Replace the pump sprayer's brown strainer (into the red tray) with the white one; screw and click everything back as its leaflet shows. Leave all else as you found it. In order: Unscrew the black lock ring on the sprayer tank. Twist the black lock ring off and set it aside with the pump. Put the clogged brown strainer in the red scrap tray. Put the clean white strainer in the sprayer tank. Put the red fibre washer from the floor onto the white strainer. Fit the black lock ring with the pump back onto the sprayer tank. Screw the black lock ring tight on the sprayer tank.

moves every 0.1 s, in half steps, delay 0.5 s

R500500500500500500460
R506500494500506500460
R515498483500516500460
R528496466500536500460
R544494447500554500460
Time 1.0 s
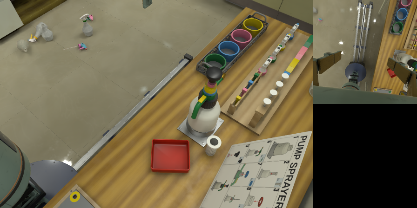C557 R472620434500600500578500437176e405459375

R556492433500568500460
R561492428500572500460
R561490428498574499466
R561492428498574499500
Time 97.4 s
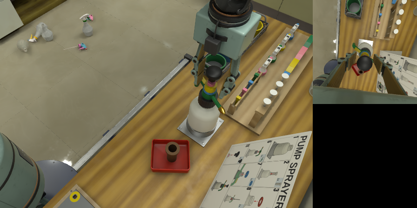C557 R537646364500600500583500444073e437503343

R502536501498460499500
R499558502500480500500
R500568500
R500558500
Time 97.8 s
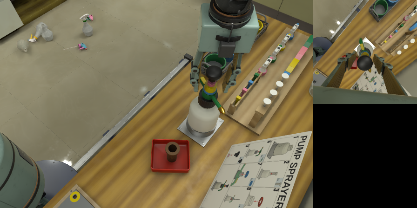C557 R537646364500600501600500501073e437503342

R500532500501500498472
hold
R500504500
hold
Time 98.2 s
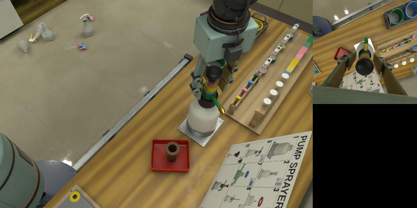C557 R538653364500600500594500534073e440505343

hold
R500500500
hold
hold
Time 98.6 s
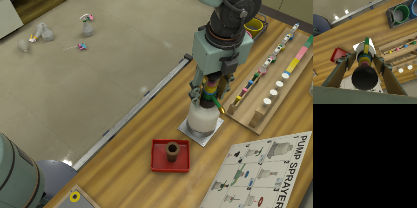C557 R538662364500600500594500534072e444508344

R500500500500512500500
R500500500500528500500
R500500500500552500500
R500500500500572500500
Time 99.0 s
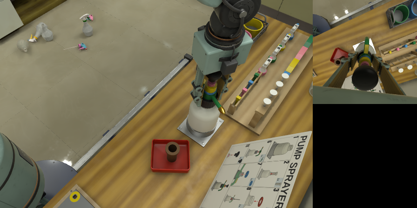C557 R538662364500600501594499534057e444508344

R500500500500582500500
R500500500500584500500
R500500500500584500500
R500500500502584501500
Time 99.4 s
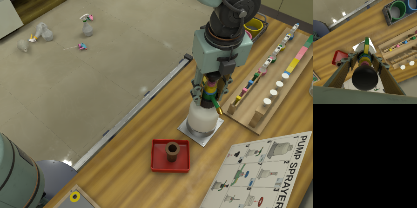C557 R538662364500600500598499520057e444508344

R498500499502584501500
R498500499500582500500
R498500499502582501500
R497500501502584501500
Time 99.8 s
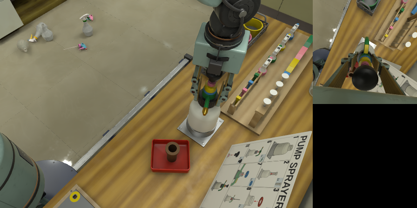C557 R538662364501600500592499461057e444508344

R497500501502584501500
R497500501502584501500
R497500501502584501500
R497500501502584501500
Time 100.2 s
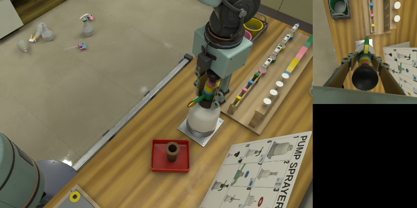C557 R538662364501600500553499415057e444508344

R497502501502584501500
R497502501503584499500
R499502502503584499500
R499502502503584499500
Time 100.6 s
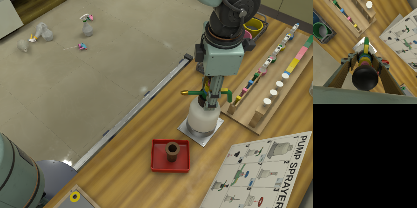C557 R538662364501600500493500400057e444508344

R499502502503584499500
R499502502503584499500
R499502502503584499500
R499502502503582499500
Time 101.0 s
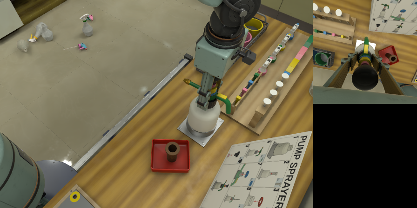C557 R538662364501600499436500423057e444508344

R499502502503582499500
R499502502504584498500
R501502503501580498500
R501502503501572498500
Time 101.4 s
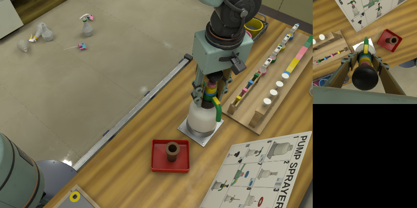C557 R538662363500600499403500475057e444508344

R501500503501558498500
R501500503501544498500
R501500503501536498500
R501500503501532498500
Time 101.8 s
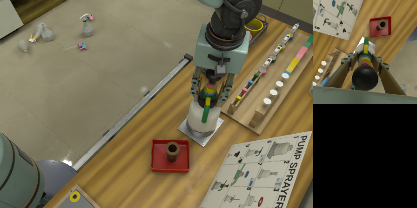C557 R538662363500600500407500536057e444508344

R501500503501530498500
R501500503500528500500
R501500503500522500500
hold
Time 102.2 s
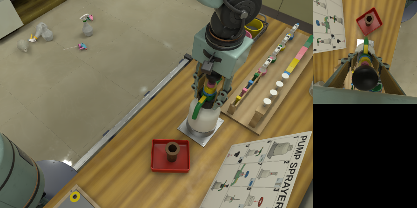C557 R538662363500600500427500568057e444509344

hold
hold
R497500501501508498500
R497500501501512498500
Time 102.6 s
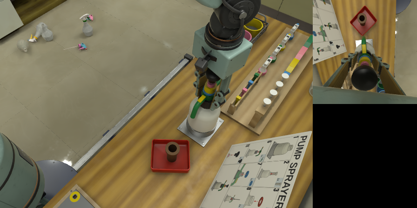C557 R538662364500600500442500581056e444508344

R497500501500516500500
R497500501499518502500
R497500501501520503500
R497500501502520501500
hold
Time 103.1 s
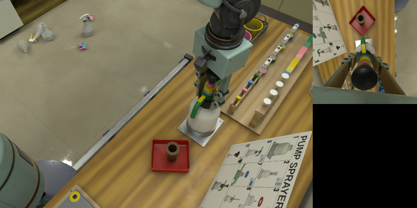C557 R538662364501600500444500583056e444508344

R496500500
hold
hold
R496500500499512502523
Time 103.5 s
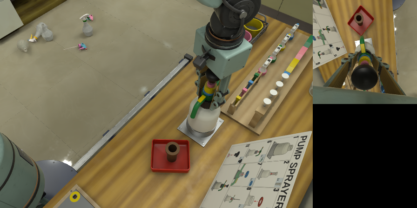C557 R538662364501600500449500586056e444508344

hold
hold
hold
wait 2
R500494500
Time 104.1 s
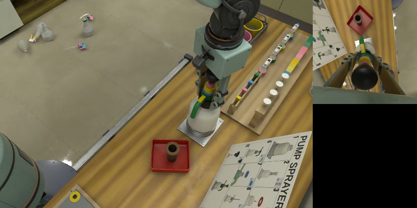C557 R538662364501600500451500587056e444508344

R500486500
R500466500
R500446500
R498426499
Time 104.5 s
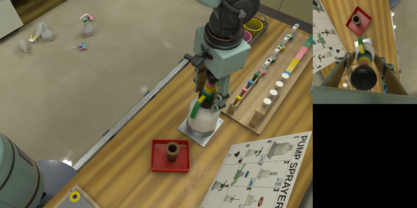C557 R538662364501600500455500589080e444508344

R498412499
R500404500
R500404500
R500404500
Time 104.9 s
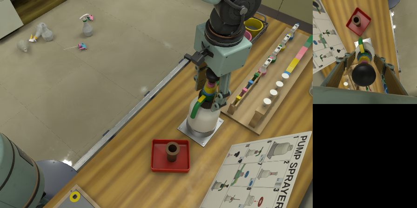C557 R538659364501600500455500589080e442507344

R500404500
R494408499
R484420495
R463438491
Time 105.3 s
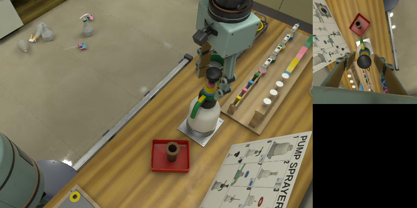C557 R537641364501600500455500589080e434501342

R438462485
R428476483
R434482485
R451488488
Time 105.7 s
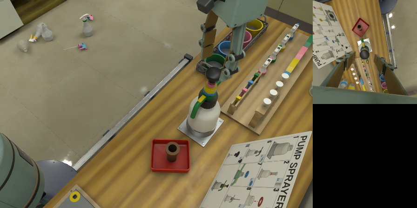C557 R537621364501600500455500589080e427497341

R468494492
R483496497
hold
hold
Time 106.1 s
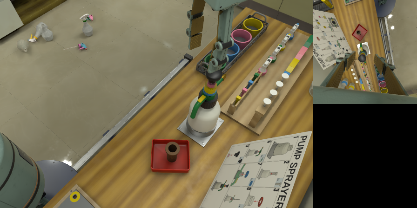C557 R526611361502600500455501589080e415490338

hold
hold
hold
hold
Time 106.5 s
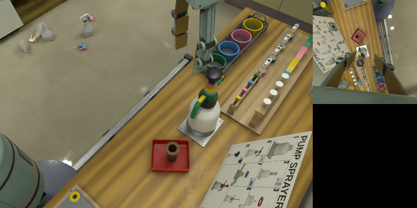C557 R518609359502600500455500589080e407486336

hold
hold
hold
hold
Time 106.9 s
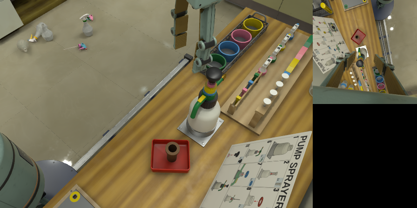C557 R518609359501600500455500589080e408487336

hold
hold
hold
hold
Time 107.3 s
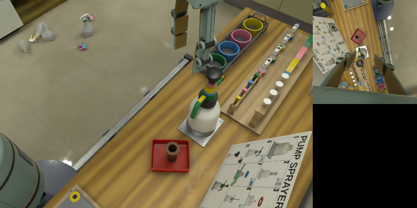C557 R518609359500600500455500589080e408487336

hold
hold
hold
hold
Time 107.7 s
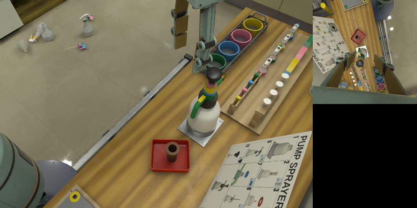C557 R518609359500600500455500589080e408487336

done
